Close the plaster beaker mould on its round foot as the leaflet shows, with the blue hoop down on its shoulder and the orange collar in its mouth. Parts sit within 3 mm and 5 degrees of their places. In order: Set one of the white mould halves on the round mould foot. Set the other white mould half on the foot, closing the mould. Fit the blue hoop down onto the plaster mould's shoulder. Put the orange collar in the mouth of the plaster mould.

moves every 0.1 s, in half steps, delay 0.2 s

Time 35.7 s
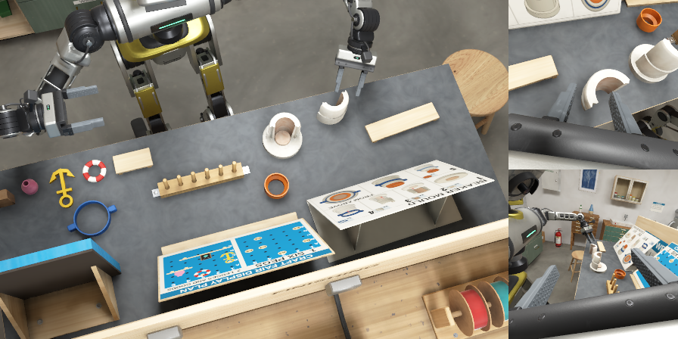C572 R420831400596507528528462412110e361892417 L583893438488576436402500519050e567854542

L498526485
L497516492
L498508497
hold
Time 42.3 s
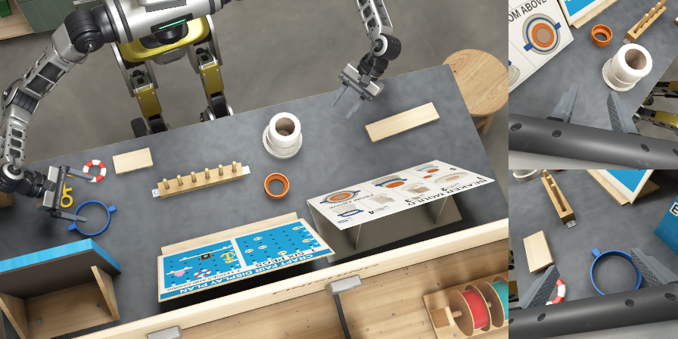C572 R401901354573567492492498400110e349887426 L575876419457575450425500566044e577838515

R496514490
hold
R500500500500500500500
hold
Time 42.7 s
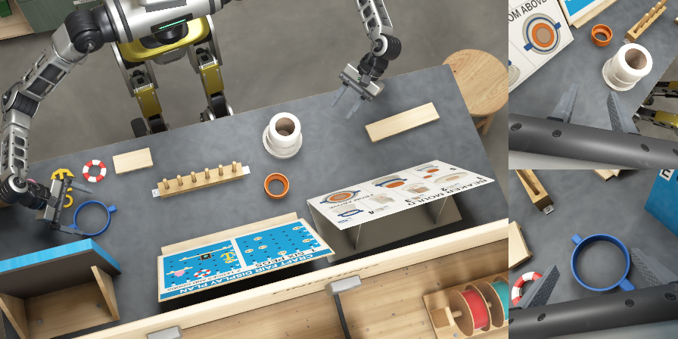C572 R399906351570571491487500401110e350887424 L575876419457575450425500566044e577838515

R502502499
R506514491
R512526485500498500500
R516534488
R517534494e518518496
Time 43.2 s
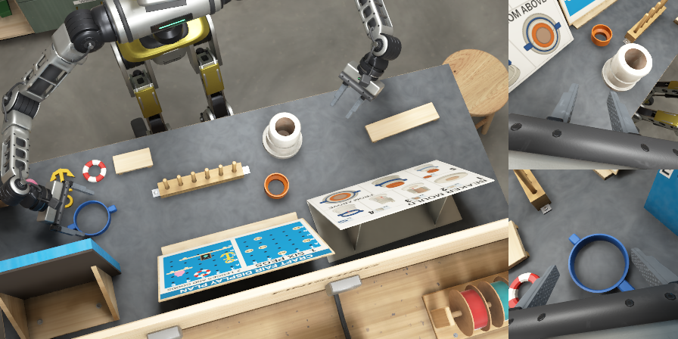C572 R401909349570571491488500401110e351887423 L575876419457575450425500566044e577838515

R513524499
R509514499
R504508500
hold
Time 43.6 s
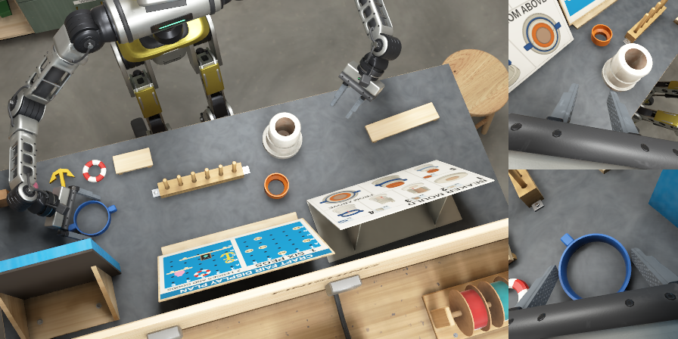C572 R404914349570571492488500401110e354890423 L575876419457575450425500566044e577838515

hold
R500500500502500499497
hold
R500500500500500500497
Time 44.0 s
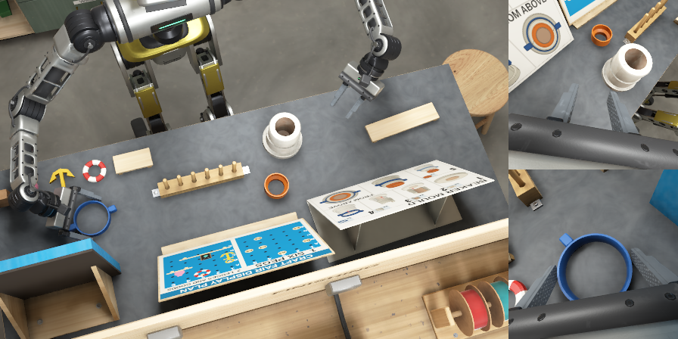C572 R404914348570571492488500401107e354890423 L575876419457575450425500566044e577838515

hold
R500500500500500500497
hold
R500500500500500500497
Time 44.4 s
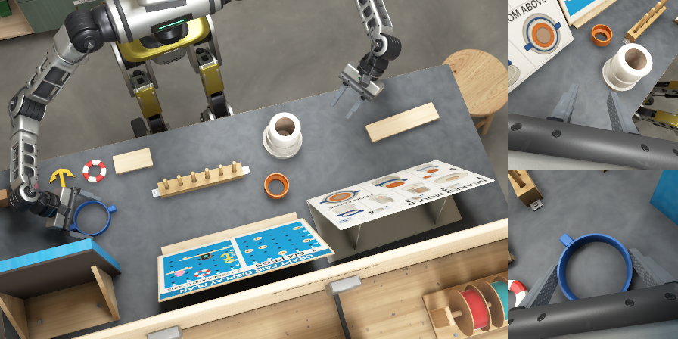C572 R404914348570571492488500401101e354890423 L575876419457575450425500566044e577838515

hold
hold
hold
R500480500500502500497
R502458503
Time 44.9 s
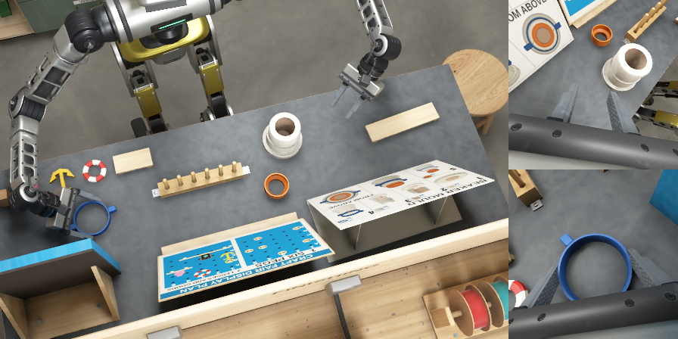C572 R404914348570571492488500401099e354890423 L575876419457575450425500566044e577838515

R516434518500504500500
R532420537500506500500
R547418553500506500500e486494511
R555424562500506500500e492500510
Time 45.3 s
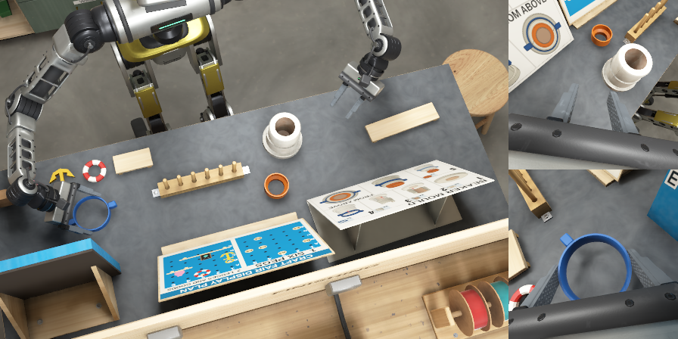C572 R407902352570571490485500401099e351888423 L575876419457575450425500566044e577838515

R562432565500508500500e496500505
R564436569502508499500
R568440568502506499500
R572442566500506500500
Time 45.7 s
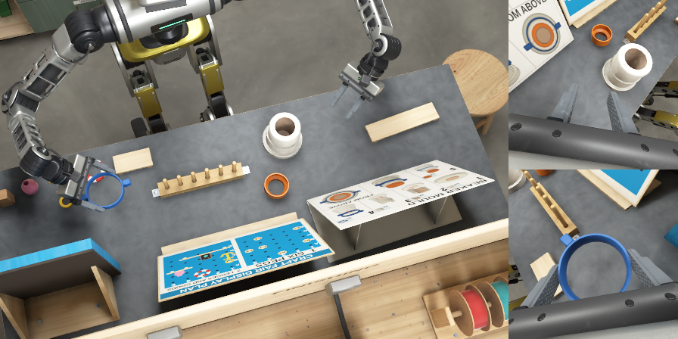C572 R420887366568571486479500402099e350887425 L575876419457575450425500566044e577838515

R577446563499506498500
R581450563501506497500e527482453
R586454559502506499500e540484440
R590458557502506499500e562484429
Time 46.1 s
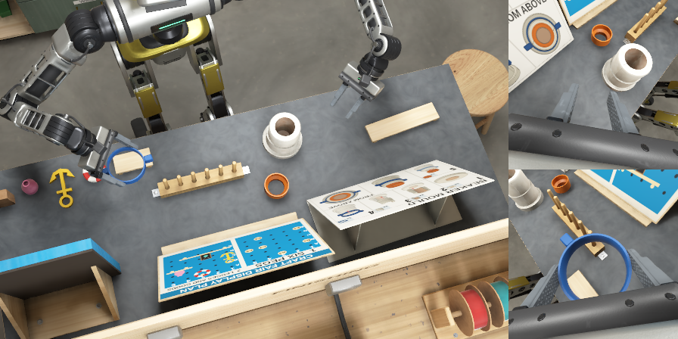C572 R436875380568571482475500403099e352883418 L575876419457575450425500566044e577838515

R595466554500506500500e582486423
R599472549499506498500e602490425
R602480547501506497500e615492436
R605488543502506499500e624490446 L500500500
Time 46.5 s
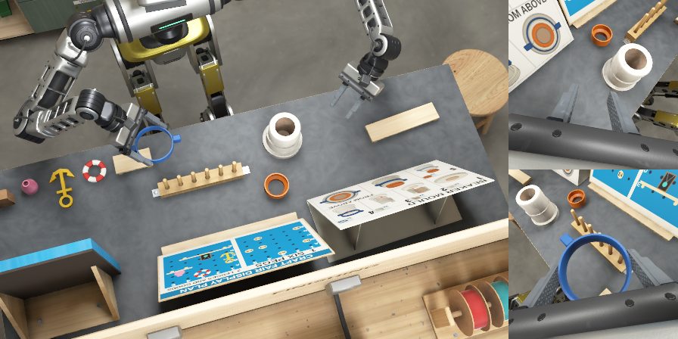C572 R459868392567571478469500405099e369880402 L575876419457575450425500566044e577838515

R607496540500508500500e626490460
R607502535500508500500e623490475
R607508532500508500500
R608514530499508498500
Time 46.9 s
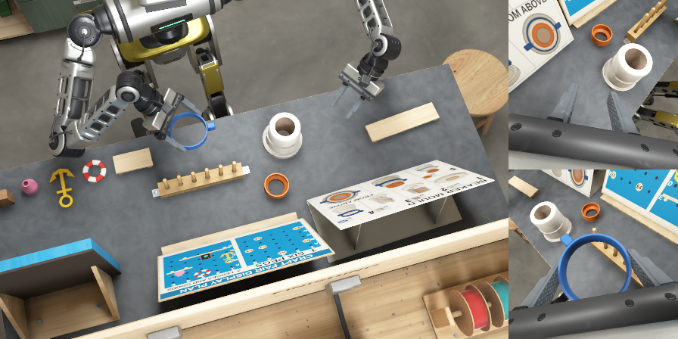C572 R479867400565572475465500406099e395878392 L575876419457575450425500566044e577838515

R608518527499508498500
R607520525502508499500e589474506
R608522522502510499500e581474509
R607526521500510500500
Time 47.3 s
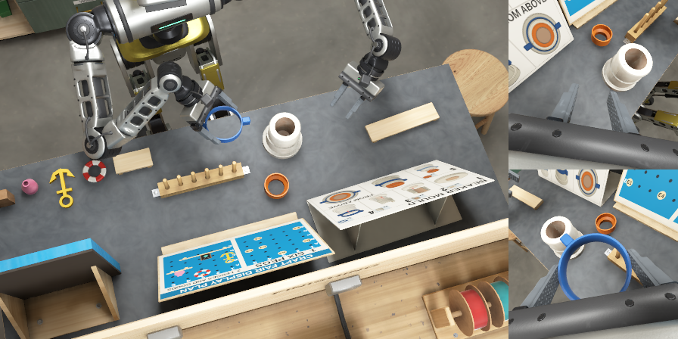C572 R505871406563572471458500409099e417874392 L575876419457575450425500566044e577838515

R607530521500508500500
R606534519501506497500
R598540514501506497500
R585542511500506500500e556484529
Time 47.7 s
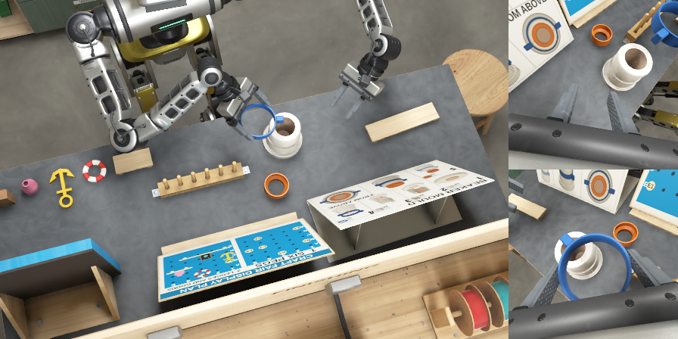C572 R525876410562571467453500412099e435871398 L575876419457575450425500566044e577838515

R561532507500504500500e536478516
R539520502502502499500e520480506
R518512498e508490502
Re499496498
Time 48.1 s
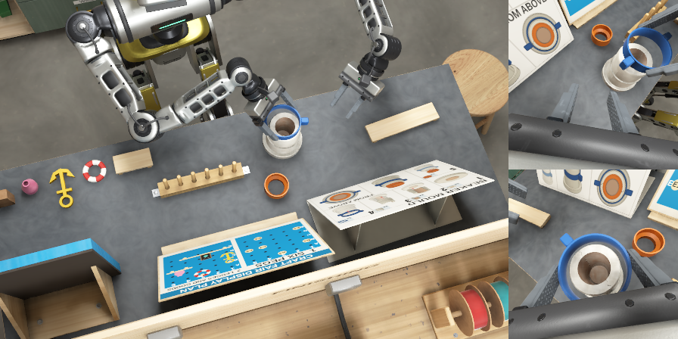C572 R539883412561571465450500413099e444868402 L575876419457575450425500566044e577838515

hold
hold
R500506500
R500512500499500498500
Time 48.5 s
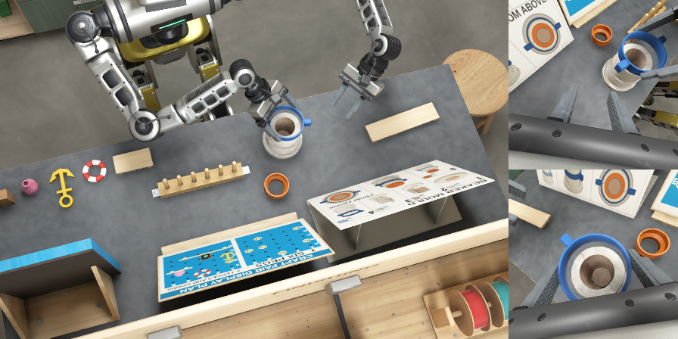C572 R540884412561571465450500413099e444867402 L575876419457575450425500566044e577838515

R499518498
R497520499
R498522501500502500500
R500524500
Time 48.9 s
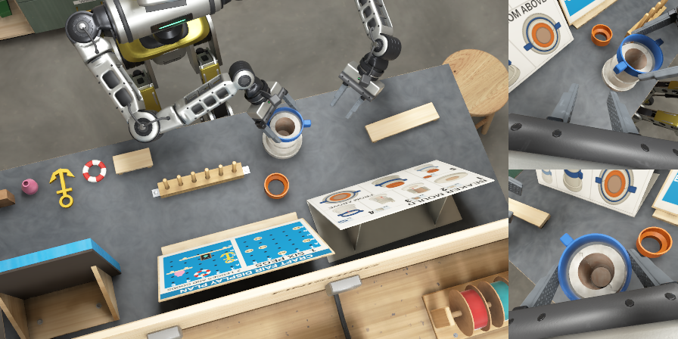C572 R540887412561571465450500413099e443869402 L575876419457575450425500566044e577838515

R500530500
R500534500
R500536500
R500538500
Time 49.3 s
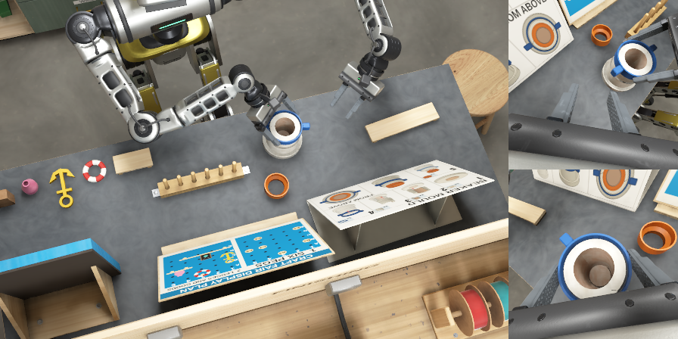C572 R540893411561571464449500414099e442872403 L575876419457575450425500566044e577838515

R500528500
R500518500
R500508500
hold
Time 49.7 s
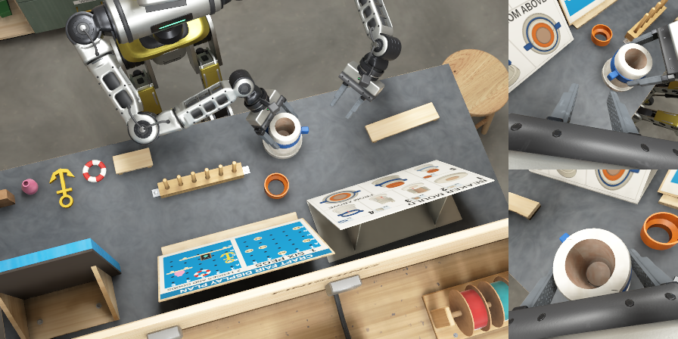C572 R540899411561571464449500414099e441875403 L575876419457575450425500566044e577838515

hold
R500502500500500500511
hold
hold
R500500500
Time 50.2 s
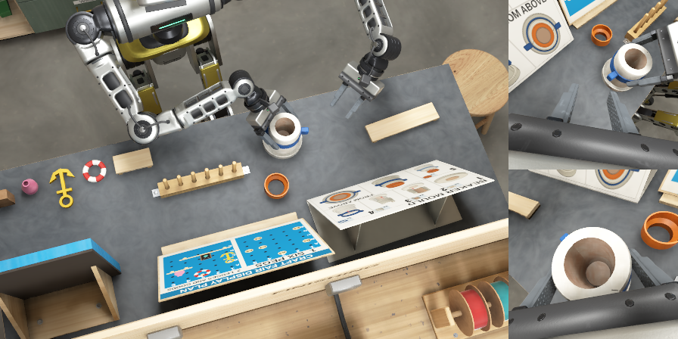C572 R540899411561571464449500414110e441875403 L575876419457575450425500566044e577838515

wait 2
R492486505 L491508485500502500500
R480470513 L480516468500504500500
R464450518 L465530444500506500500
R450438522 L452540426499506503500
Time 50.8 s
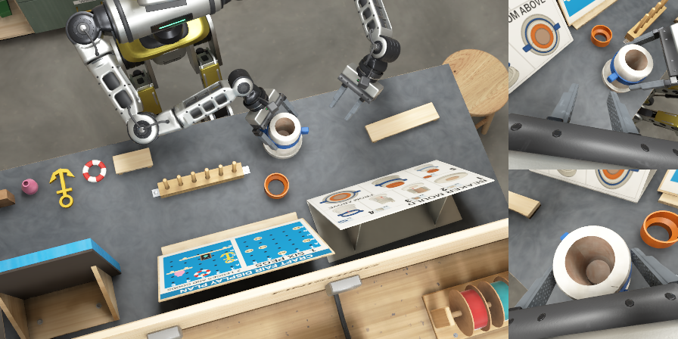C572 R538896413561570464450500414110e440874403 L573877416456575451426500567044e577838512

R435438521 L446546416499508503500
R422448515 L445546414498508501489e495494416
R411466504501500502500 L445546414497508499500e490498412
R406482492 L445546414498508501500e484508406
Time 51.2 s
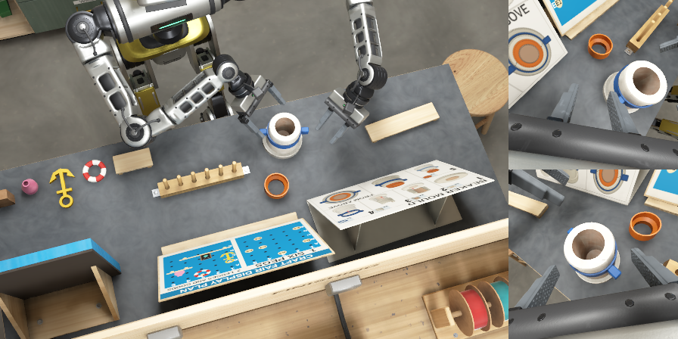C572 R525884417562570464450500414110e435871398 L562886400452574453430499571034e577836496

R410494483 L445546414498508501500e479518405
R418500482 L446546416498508501500e472520409
R439502486 L447542422498508501500
R463502490 L451538432498508501500
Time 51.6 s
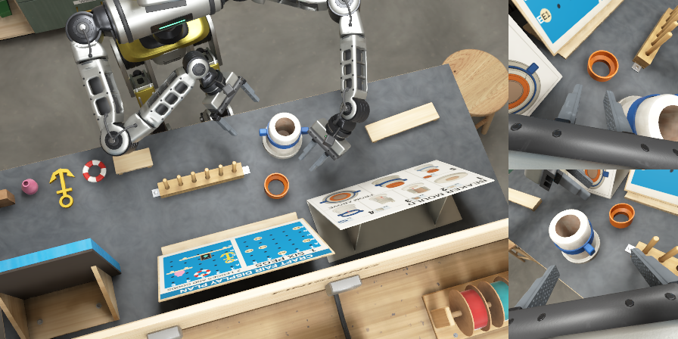C572 R506881415561571465450501414110e421872393 L550896382449574456434499575033e572839476

R483502496 L462528450
R494502499 L477516470498502501500
L490506487
hold
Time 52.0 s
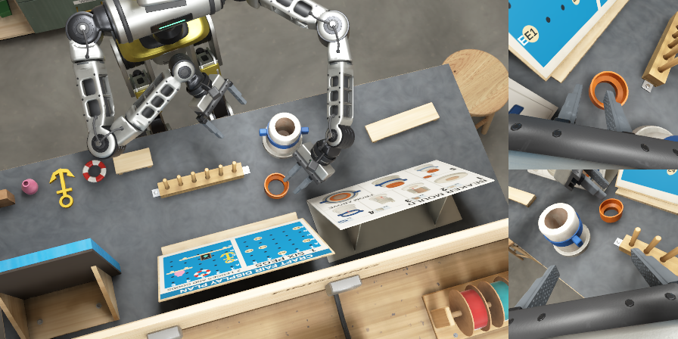C572 R501882414561571465450500414110e416873392 L542902371446573458438499578033e566844463

hold
L502500499
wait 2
L492510495
L485522491499500498500
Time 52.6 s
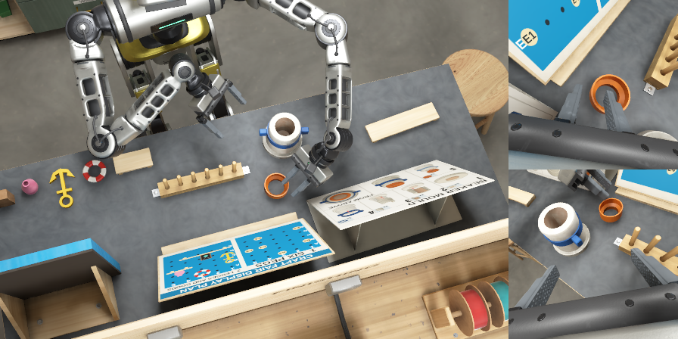C572 R501882414561571465450500414110e416873392 L541903370446573458438499578033e566844463

L483530487
L484530489
L490522492
L495514496
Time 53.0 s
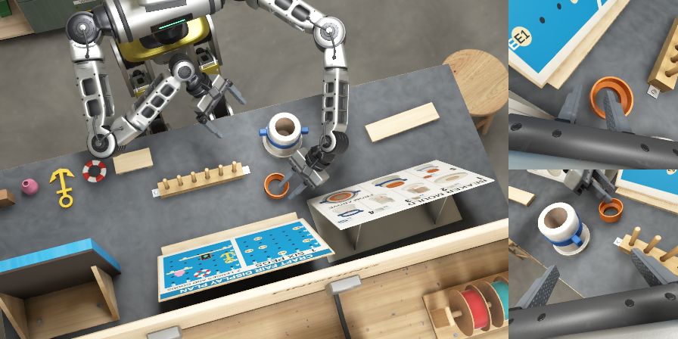C572 R501882414561571465450500414110e416873392 L538908368447573457438500578033e564847460

hold
hold
L500500500500500500466
hold
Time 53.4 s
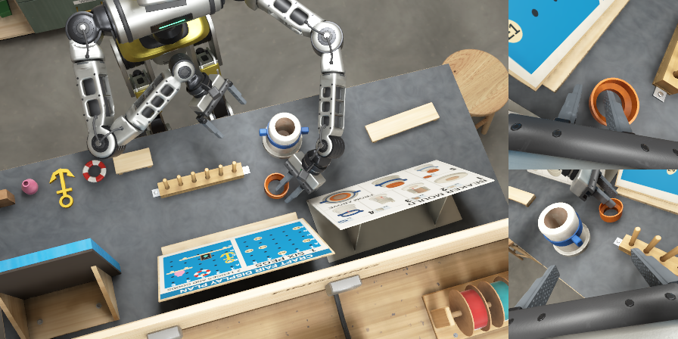C572 R501882414561571465450500414110e416873392 L537910367447573457438500578033e563848459

hold
hold
hold
hold
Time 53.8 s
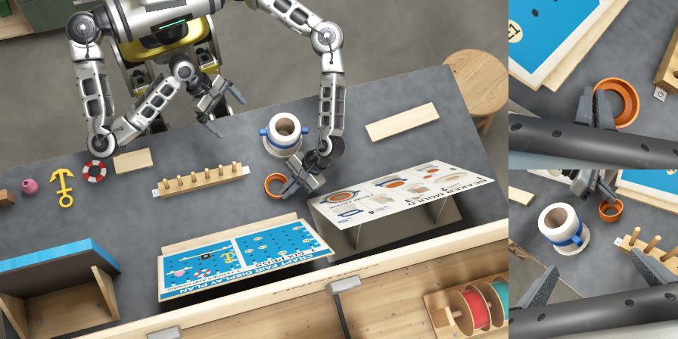C572 R501882414561571465450500414110e416873392 L537910367447573457438500578005e563848459

L500480500500498500500
L501458502500496500500
L503428512500494500500
L505408527500492500500
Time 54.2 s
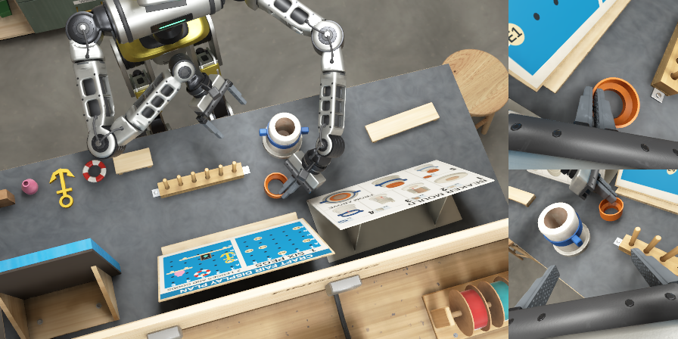C572 R501882414561571465450500414110e416873392 L538906367447573456436500577005e564846461

L510400546500488500500e528430565
L512408561500486500500e529434576
L515424578501488502500e528450591
L521440591501490502500
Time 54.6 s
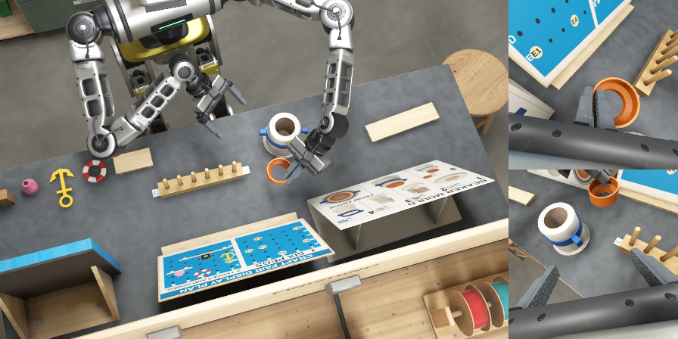C572 R501882414561571465450500414110e416873392 L539886376452573452430501571005e570832473

L526460599501490502500
L528476602500488500500
L526496599502488499500
L521510591503488501500
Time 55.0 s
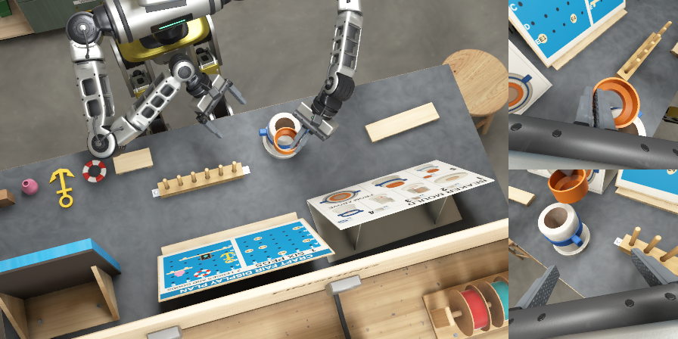C572 R501882414561571465450500414110e416873392 L545877397456572447424501565005e575829497

L513514567503490501500
L507510542500494500500
L503506520
hold
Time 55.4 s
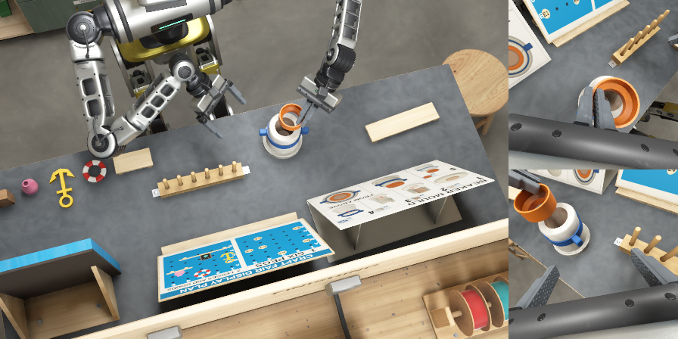C572 R501882414561571465450500414110e416873392 L548878411459572444419500559005e576835513

hold
hold
L496502493502500499500
L489506483
L484510475
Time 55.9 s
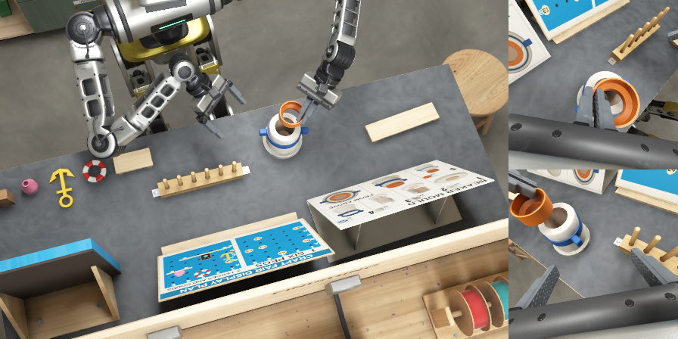C572 R501882414561571465450500414110e416873392 L548879412459573444420500559005e576835513

L482512476
L487516482
L495518492
L499518498
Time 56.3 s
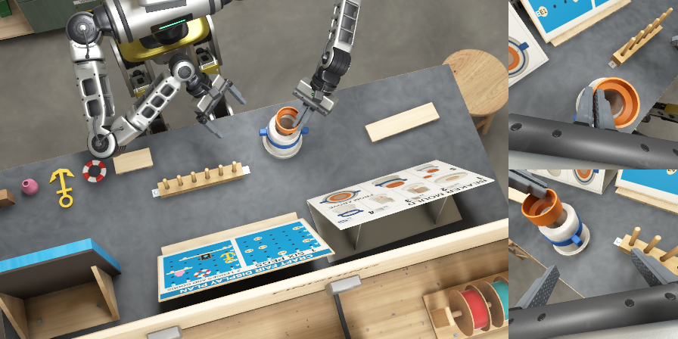C572 R501882414561571465450500414110e416873392 L544881407460573445420500559005e577833508

L500516500
L500512500
L500508500
hold
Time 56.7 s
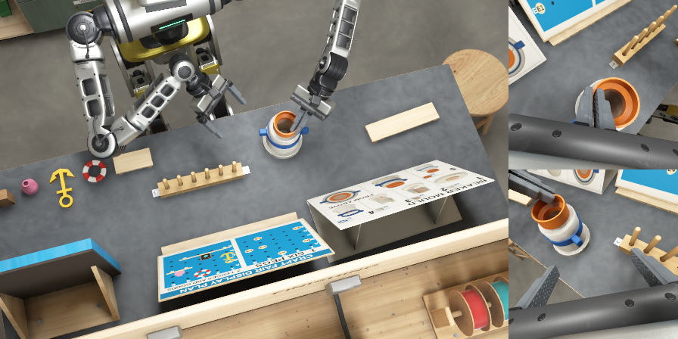C572 R501882414561571465450500414110e416873392 L544885406460573445419500559005e577834507

hold
L500504500503500501523
hold
L500502500
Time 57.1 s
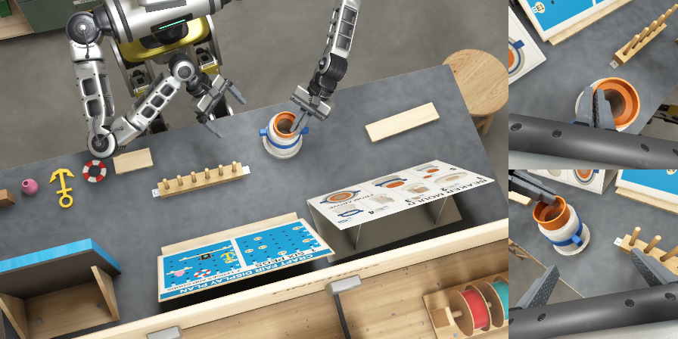C572 R501882414561571465450500414110e416873392 L544885406460573445420500559019e577834507

hold
L502494503
L506484510
L513470518
L519458526
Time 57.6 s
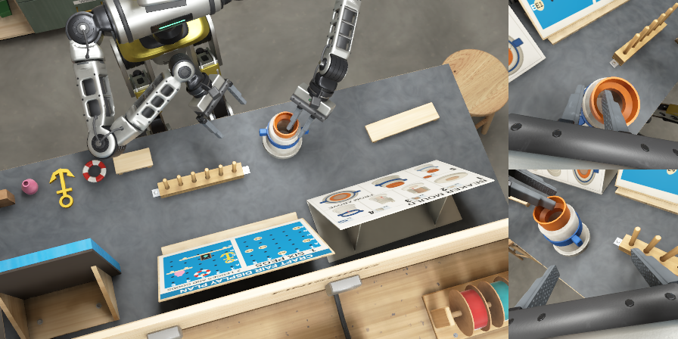C572 R501882414561571465450500414110e416873392 L544885407460573446420500559028e577834508

L524452535
L530448540
L534444547
L537442552500500500500
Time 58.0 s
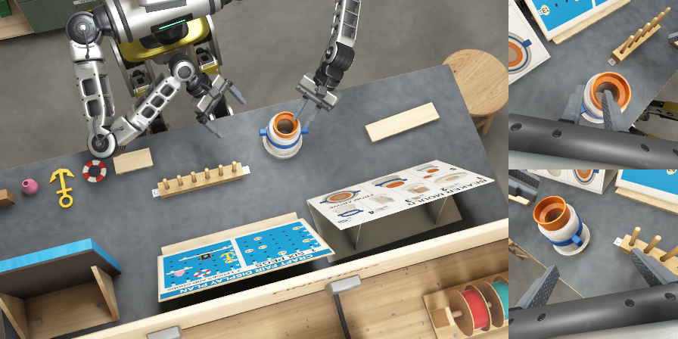C572 R501882414561571465450500414110e416873392 L549876413460573445419500559028e576836516

L534450547
L526466534
L514482519
L507492507
